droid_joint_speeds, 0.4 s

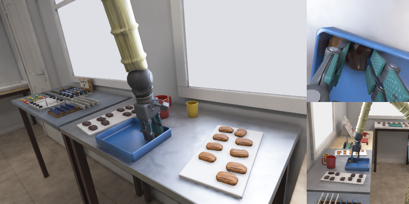R joints 134 4 3 120 -31 -8 -61, 656 -220 33, 13 1 -99, -99 -1 -13, 39. Torso joints 711. Base. Camera 193 -710 391, 67 68 -32, 68 -73 -12

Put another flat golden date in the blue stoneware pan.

[0.18, 0.14, 0.02, 0.01, -0.01, -0.23, -0.05, 0.65, 0.000, 0.000, 0.000, 0.000]
